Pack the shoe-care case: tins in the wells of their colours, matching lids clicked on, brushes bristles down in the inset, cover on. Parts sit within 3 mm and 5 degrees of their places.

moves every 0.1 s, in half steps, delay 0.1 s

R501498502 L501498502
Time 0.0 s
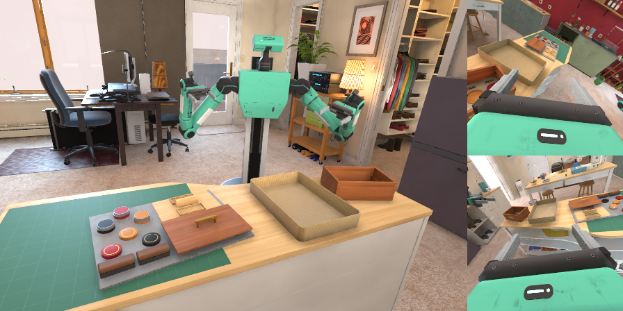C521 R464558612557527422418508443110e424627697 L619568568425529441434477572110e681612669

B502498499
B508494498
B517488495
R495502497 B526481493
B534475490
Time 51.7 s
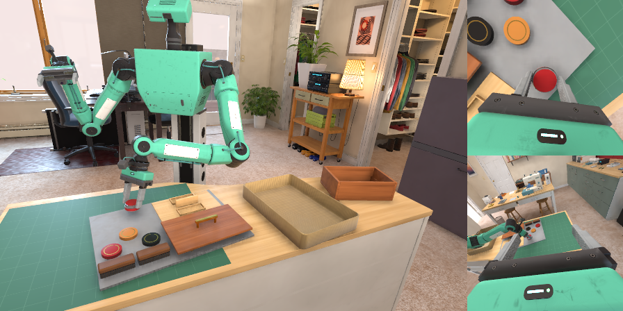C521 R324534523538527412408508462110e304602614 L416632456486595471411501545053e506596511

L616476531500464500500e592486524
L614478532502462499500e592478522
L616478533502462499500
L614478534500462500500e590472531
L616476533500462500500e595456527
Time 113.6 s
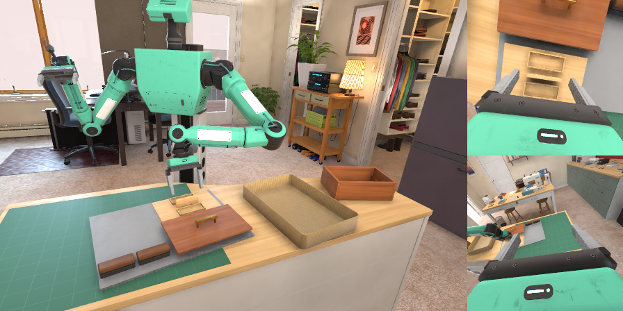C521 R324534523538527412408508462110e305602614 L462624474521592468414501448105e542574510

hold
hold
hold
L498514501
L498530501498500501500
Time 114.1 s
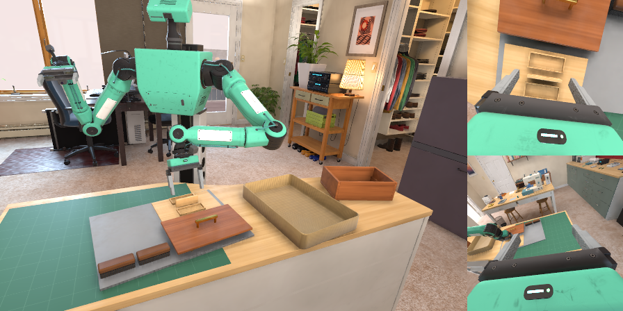C521 R324534523538527412408508462110e305602613 L463625474521592468414501448105e542574510

L498544501
L501546502
L501538502
L501526502
L501512502
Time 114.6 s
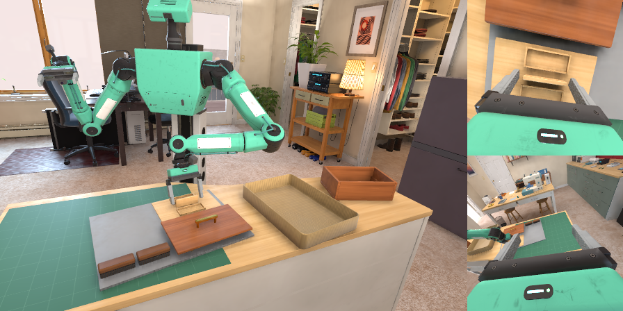C521 R324534523538527412408508462110e305602613 L463635474521592467414501448105e541578512

hold
hold
L501498502500500500472
hold
hold
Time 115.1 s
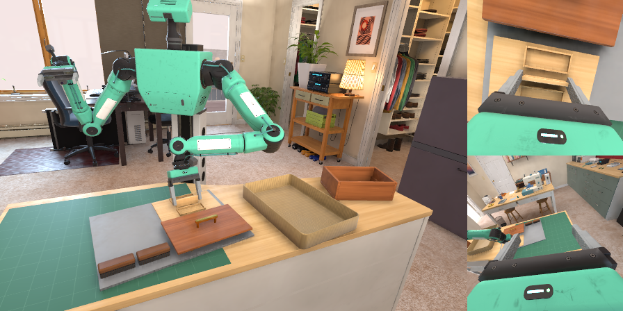C521 R324534523538527412408508462110e305602613 L463636474521592467414501448089e541578512

hold
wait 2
L503480501
L505460503
L521432506500502500500
L542414513500504500500
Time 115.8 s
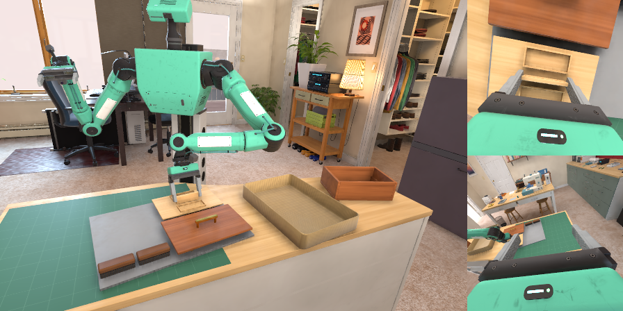C521 R324534523538527412408508462110e305602613 L463631474521592467414501448089e542577512

L568420522500506500500
L589444527500508500500
L603464531500508500500
L608472534499508498500e599418570
L606476534499510498500e595406578
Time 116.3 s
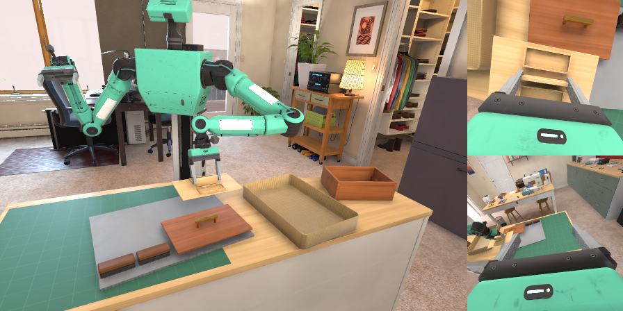C521 R324533523538527412408508462110e305602613 L484616481518592466411501454089e560563521

L606476534500510500500
L607476536502510499500
L609476536500510500500
L608476534500510500500
L608476534500510500500
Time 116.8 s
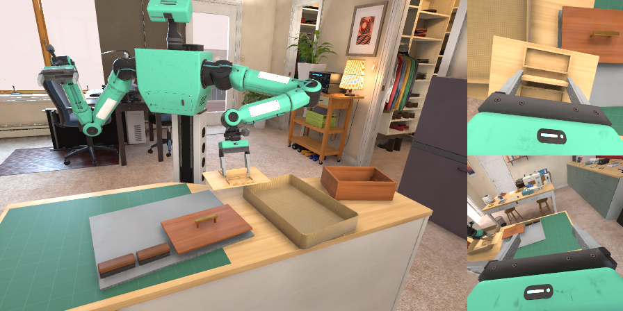C521 R325533523538527412408508462110e305602613 L511610490515592464407501463089e582535544

L606474532502510499500
L606474534502508499500
L606476534499508498500e494386595
L606476534499510498500e483396590
L606476534500510500500
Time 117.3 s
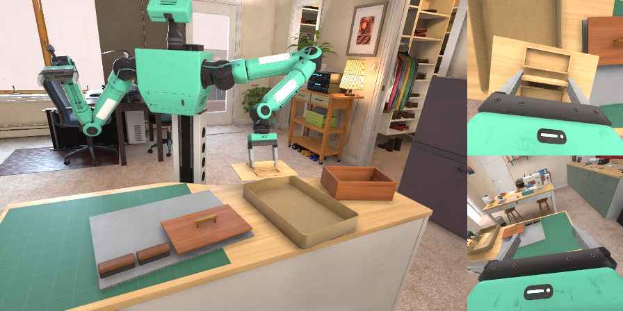C521 R324534523538527412408508462110e304602613 L539604498512592464404501471089e586502570

L608474534500510500500
L606478534500508500500
L606482534500508500500
L606488534500508500500e459418490
L604494535500508500500e460424461
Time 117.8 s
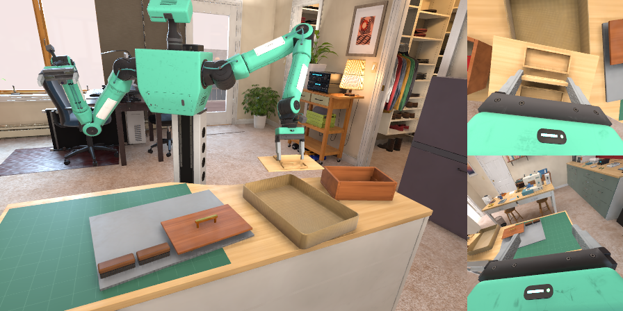C521 R324533523538527412408508462110e304602613 L567599507509592463402501479089e577479585

L585498529500506500500e468444454
L561502520499504498500e482474466
L551502515e504508513
L549502515499504498500e521536558
L557506519e528554579
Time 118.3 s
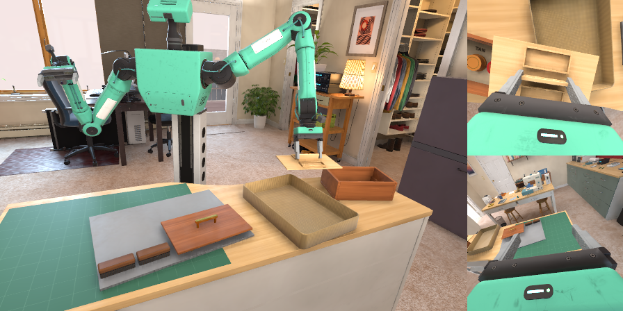C521 R324534522538527412408508462110e304602613 L586599513508593463401501483089e571468579

L580514526500506500500e528568584
L599520530500506500500
L605522530500508500500
L606520532499508498500
L606520532499506498500
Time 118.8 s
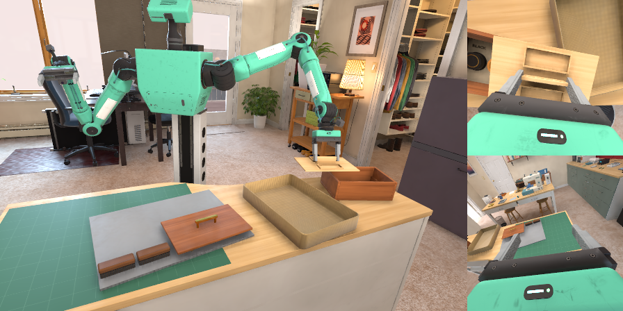C521 R325533523538527412408507462110e304602613 L609604520505592462401500489089e578487600

L601520532501506497500
L594518530501506497500
L578514525
L554508518499502498500
L529502511
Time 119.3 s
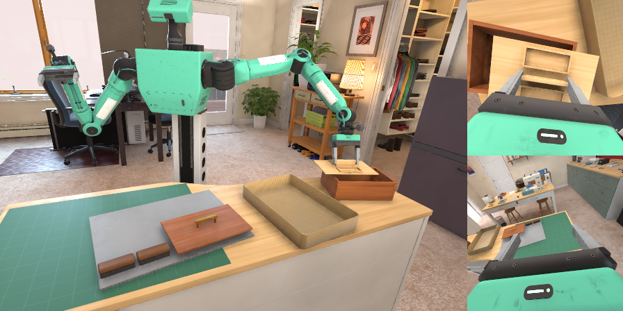C521 R325533523538527412408507462110e304602613 L632609528503593462400501493089e582504607

L511498507
hold
L498496501500500500500
hold
hold
hold
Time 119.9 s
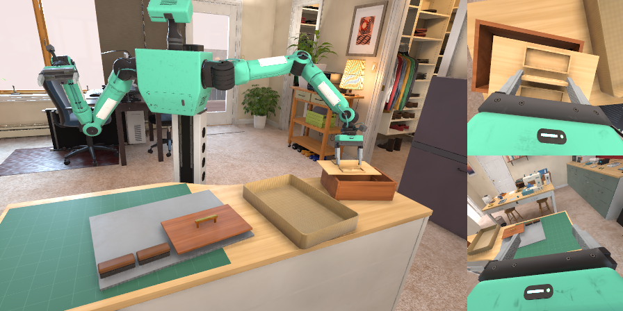C521 R325533523538527412408507462110e304602613 L635610528504593462400501493089e582507606

hold
L496496501
hold
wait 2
L509496497501500502500
L524498490503500503500
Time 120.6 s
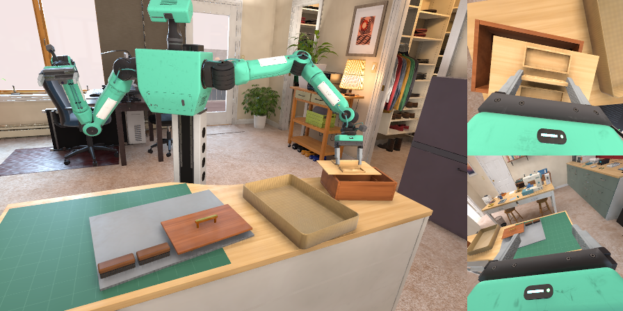C521 R325533523538527412408507462110e304602613 L635610528503593462400501493089e582507606

L539500483505500503500
L546502479505500503500e516532459
L539500483503500503500
L524498490503500501500
L509506497
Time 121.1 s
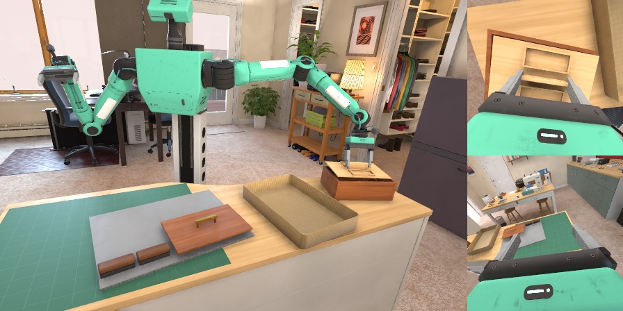C521 R325533523538527412408507462110e305602613 L644611524500594466400498494089e585513599

L502512499
L502510499
L504502499
L502502499497500499500
L499506503495500497500
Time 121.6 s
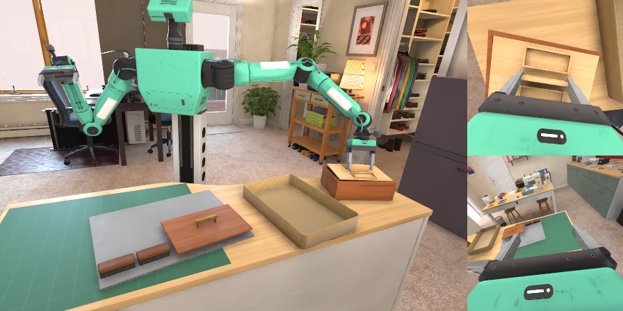C521 R325533523538527412408507462110e305602613 L646613523500594466400498493089e586515596

L497510503492500496500
L496510506
L497506505497500497500
hold
hold
